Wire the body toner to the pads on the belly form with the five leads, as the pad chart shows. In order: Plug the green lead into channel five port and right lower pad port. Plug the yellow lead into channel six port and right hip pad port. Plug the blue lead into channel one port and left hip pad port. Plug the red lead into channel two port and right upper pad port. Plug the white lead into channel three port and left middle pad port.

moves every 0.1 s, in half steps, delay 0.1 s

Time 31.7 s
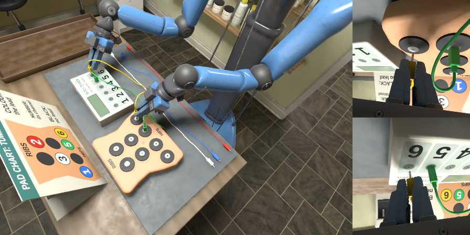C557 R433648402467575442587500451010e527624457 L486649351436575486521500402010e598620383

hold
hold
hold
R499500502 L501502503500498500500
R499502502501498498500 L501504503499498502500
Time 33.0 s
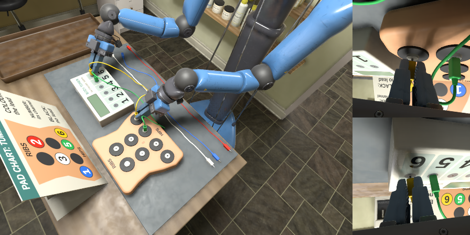C557 R433652402466574441587501451010e528624457 L486653351434573484523499403010e599621383

R501558503511500491500 L501560503
R501556503512500489500 L502560501505500485500
R501556503 L502556501
hold
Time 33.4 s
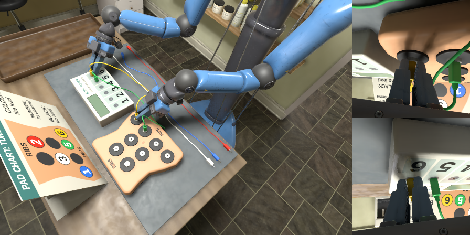C557 R433653402466573441587502451010e528624457 L486654351433573484523500403010e599620383

hold
R501552503 L501552503
R501532503510500491500 L502532501505502487500
R501512503506500494500 L502512501503502491500
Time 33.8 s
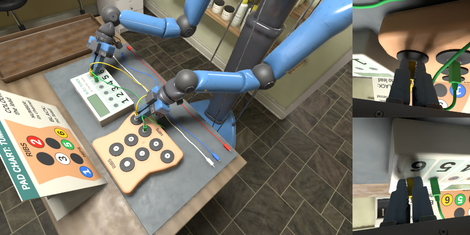C557 R433653402466574441587501451010e528625457 L486654351434573485522500403010e599621383

R501502503504500495500 L502502501502500494500
R501496503 L501496503
L501498503
R501500503 L501500503500500500500
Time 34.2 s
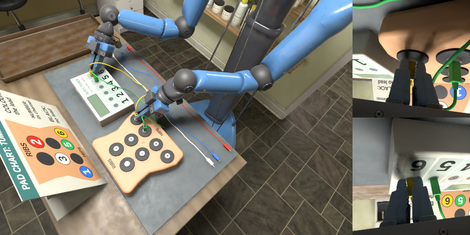C557 R433653402468575442587500451010e528625457 L486654351436575485523500403010e600621383

R501500503500500500500
hold
hold
R501500503500500500510 L501500503500500500510
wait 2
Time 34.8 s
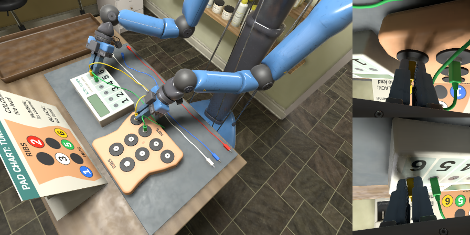C557 R433653402468575442587500451010e528625457 L486654351435575485523500403010e600621383

hold
hold
hold
hold
hold
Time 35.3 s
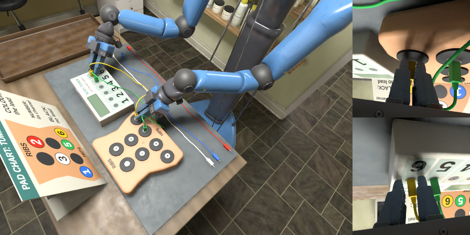C557 R433653402468575442587500451020e528625457 L486654351435575484523500403010e600621383

hold
hold
R501498503 L503494499
R504494506 L506486500
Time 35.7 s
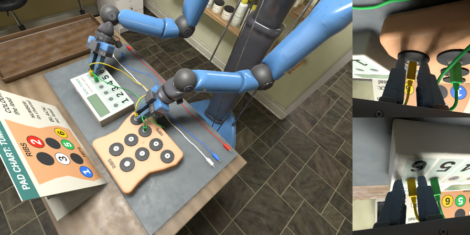C557 R433653402468575442587500451020e528625457 L486654352435575485523500403020e600621383

R507486511502498501500 L514470503498502499500
R511476518506496502500 L520452505495504496500
R511468518508496507500 L521436505490508492500
R510464514511492510500 L520428505482512490500
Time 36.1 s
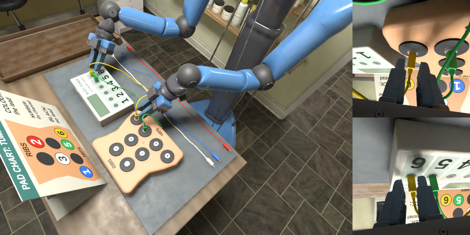C557 R435649405468576444588503453020e529625457 L489646352436575484520497402020e601621384

R508466513515490512500 L517428500477512486500
R508468513517492512500 L519432494475512485500
R509474516519492513500 L527444490475512485500
R511482523519492513500 L539464486478510484500
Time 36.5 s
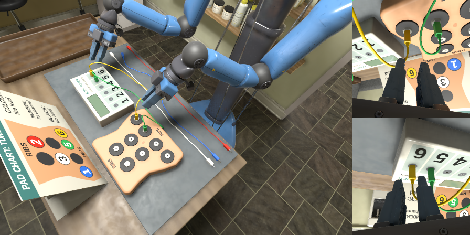C557 R437642408464579451590516459020e530625457 L494631352442578477510479403020e597620384

R515488530519492513507 L550480479478508484507
R517494536521494512500 L560494474477508481500
R520500541522494510500 L567500470477508480500
R521500543523496508500 L572500468480506478500
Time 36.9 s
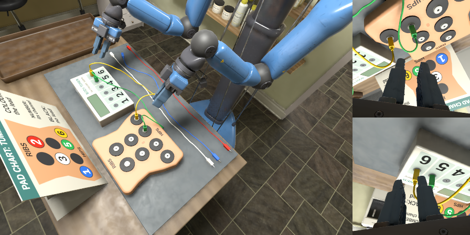C557 R440640415459583461590530468027e535626458 L505627347450580467499461408020e601622384

R520500547525496507500 L575502467482504477500
R520500547528496505500 L575502467483506475500
R520502547528496503500 L575502467484506471500
R520500545529496502500 L575500467485504470500
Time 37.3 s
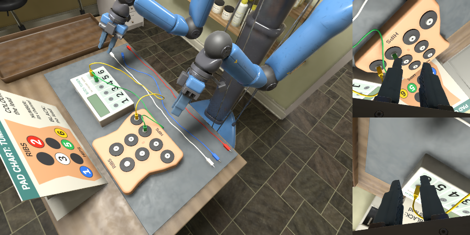C557 R445640425456587476589539478027e539627460 L522627339463583458487451414027e607623385

R520500545530498498500 L575502467488504468500
R520502547533498496500 L575502467488504466500
R519502544535496495500 L575502467491504465500
R519500544536496493500 L576502465491504463500
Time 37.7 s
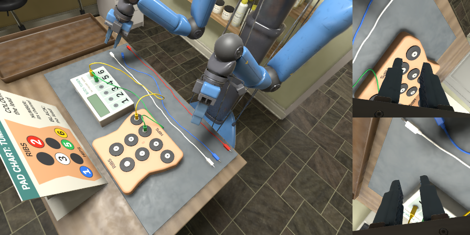C557 R449640436458590496590542490027e540627459 L538627332482585451471448420027e609624384

R519502544537496491500 L572506468494506462500
R518508540537496490500 L565514470497506461500
R514516534537496490500 L556526473497506461500
R512524527537496490500 L548540478497506461500
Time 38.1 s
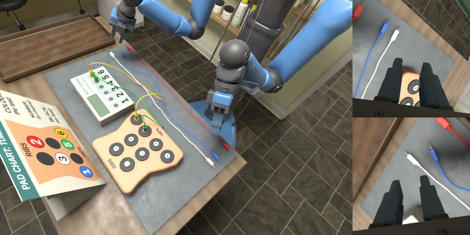C557 R453641445463591521593537504027e540627459 L553630325504585448454455423027e611624384

R509532522538494488500 L537552483498508463500
R507536517536494487500 L528560486500508464500
R506536513534494486500 L522566491500508462500
R504538508534494486500 L515566494502510463500
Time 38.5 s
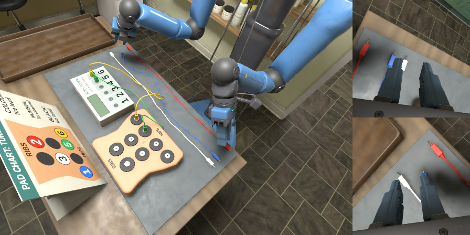C557 R455649449470585544595525517027e539627457 L561642321525580446438470427027e613625384

R501538504534494486500 L508562496502510465500
R502534501535492484500 L501556498502510465500
R501528498532492486500 L500550500503510467500
R501524498529492489500 L499540502503510472500
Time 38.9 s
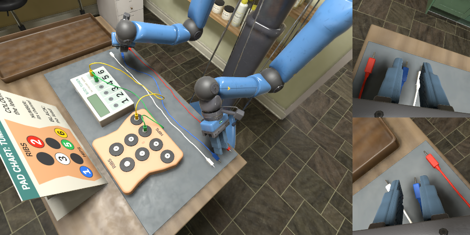C557 R456657450476573564596508527027e536626454 L563655320542571444427490432027e610624384

R502516501520494492500 L499526502503508480500
R500506500 L500510500
R500500500502500501500 L500502500
hold
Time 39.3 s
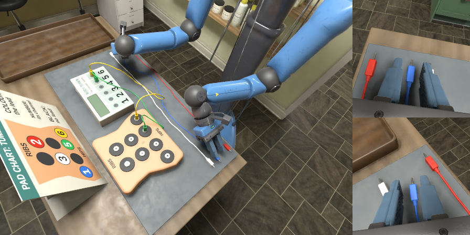C557 R456659450477566572595500530027e535626453 L562660320548567443424500435027e608624384

L500500500500500500500
hold
hold
R500506500 L500504500
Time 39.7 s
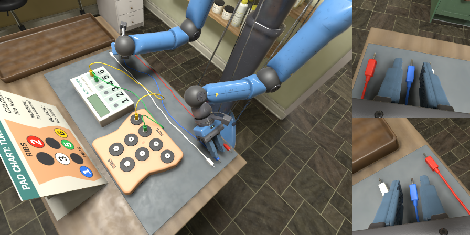C557 R456659450477566572595500530027e535626453 L562660320548567443424500435027e608624384

R500514500 L499510497498500499500
R500522500 L499520496
R500528500498500499500 L499526497
R500526500 L500524500
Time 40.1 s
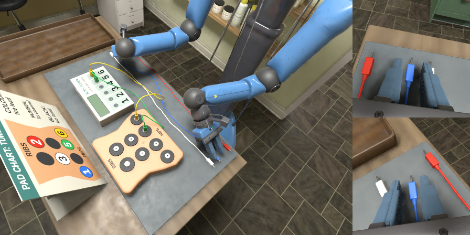C557 R456664450477566571595500530027e535626453 L562664320549566443424500435027e608624383

R502518501 L500516500
hold
R500502500
R500500500500500500472 L500500500500500500472
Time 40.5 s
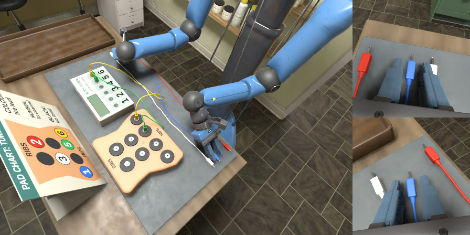C557 R456667450478567571595500530027e535626453 L562666320549566443424500435027e608624383

L500500500
hold
hold
hold
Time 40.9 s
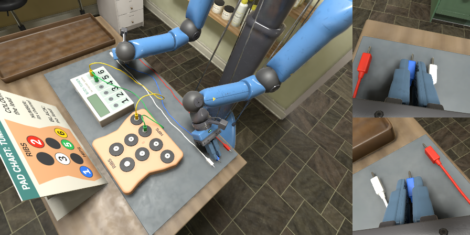C557 R456667450478567571595500530010e535626453 L562666320549566443424500435010e608623383

hold
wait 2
R501490498 L499494504499500502500
R503480492495502502500 L496488505500498506500
R505464485483504507500 L492476510499496516500
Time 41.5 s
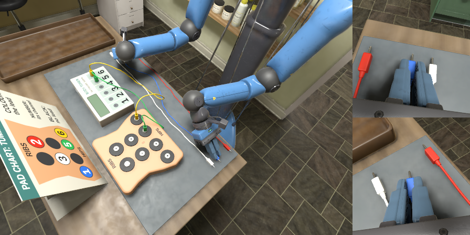C557 R456664449477569569596502529010e535626453 L561665320547568443425497434010e608624384

R507450479475506512500 L489466513497492528500
R507442473469508517500 L487462514495490534500
R507442467466508518500 L485462514494490536500
R506442464466506518500 L482462509494492536500
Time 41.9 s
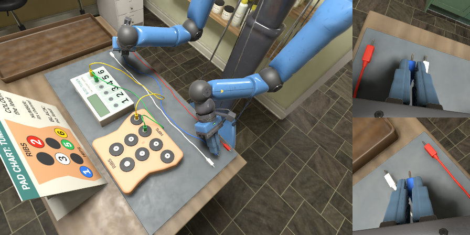C557 R457651442471580552595521521010e538626455 L558656323532576443433475430010e612625385

R505440461467504516500 L484462505494494536500
R504440457465504516500 L484462503494494536500
R504440453465504516500 L483462500496494537500
R504438446465504516500 L482460496496494537500
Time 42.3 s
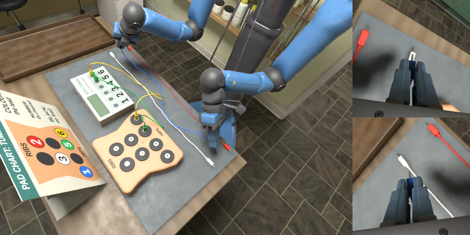C557 R458638432462587531592537511010e538626455 L554648324512580441446456429010e617626387

R502438439465504516500 L480460495496494537500
R504444434465502516500 L476464496498496537500
R504452427463502515500 L472468495500498538500
R504466421462502512500 L468476493500498538500
